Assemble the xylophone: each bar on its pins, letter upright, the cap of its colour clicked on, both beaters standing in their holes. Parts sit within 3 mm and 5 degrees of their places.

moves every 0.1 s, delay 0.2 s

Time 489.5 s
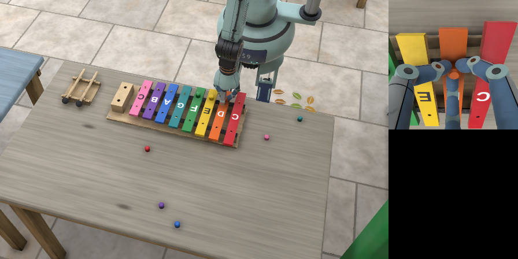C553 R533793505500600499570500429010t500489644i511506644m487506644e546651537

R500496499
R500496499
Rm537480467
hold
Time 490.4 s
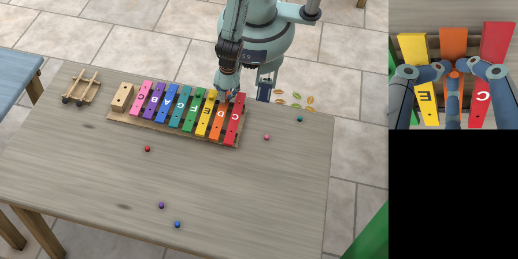C553 R533792505500600500570500429011t500489644i512506645m486507646e546651538

Ri502501499
hold
hold
hold
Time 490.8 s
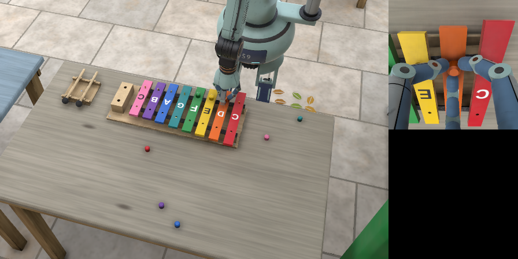C553 R533792505500600500570500429019t500484644i515508645m483509646e546650538

R501493500t500496501i503502501m498501500
R504481499t500494502i504503501m498502500
R518479498t500494502i504503501m498502500
R540488494
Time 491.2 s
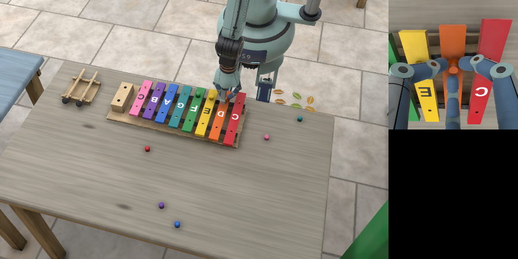C553 R534788504500600500570500429024t500481645i517509646m481510646e548648541

R556499491t500498501
R560505491
R561507491t500499500i501501500
R561508491
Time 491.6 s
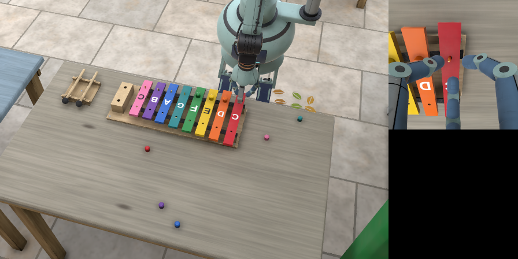C553 R555786502499600500570500429029t500477647i520511646m480511646e558646541

R561508491
R561508491
R561508491
R560508492
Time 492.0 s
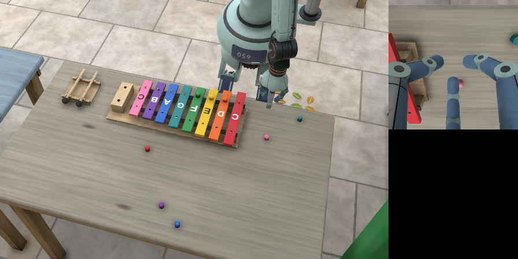C553 R580789498499600500570501429030t500477646i520512646m480511646e570649536

R552507493
R539506494
R525504497
R510502499
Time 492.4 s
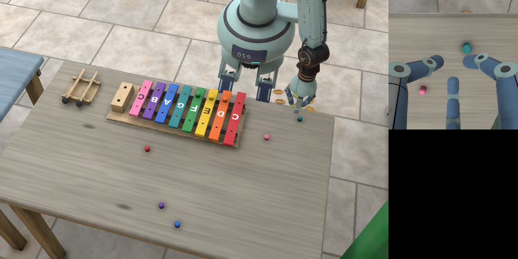C553 R604792495499600500570500429030t500477646i521512646m480511646e581654532

hold
hold
R500510500
R499520499
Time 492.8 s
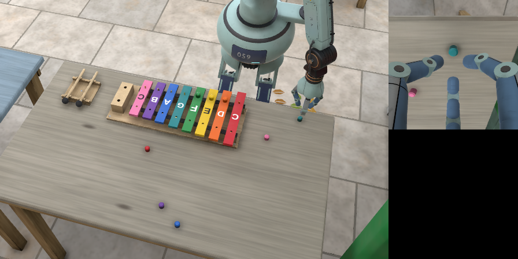C553 R605792495500600500570500429030t500477646i521512646m480511646e583654532

R499526499500500499500
R499527500t500505500i496498500m504498500
R500523500t500510500i491495500
R500516500t500505500
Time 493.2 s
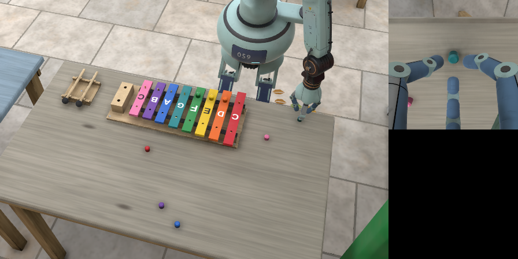C553 R605802495501600500570500429029t500478646i520511646m481511646e585661525

R500509501t500505500i496498500m504498500
Ri498499500m504498500
Rm504498500
Rt500503499i495497498m504497498
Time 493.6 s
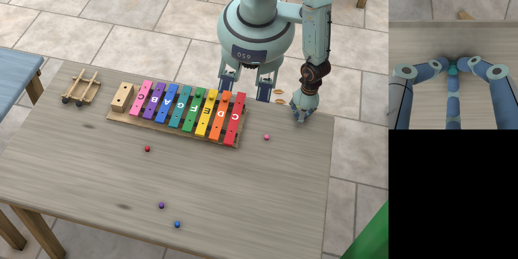C553 R605807495501600500570499429016t500485647i513508647m485509647e586664522

R500500500t500509495i487493493m511493493
Rt500514492i481490488m517490489
R499498500t500510495i487493493m512493493
R497487500t500508496i489494494m510494494
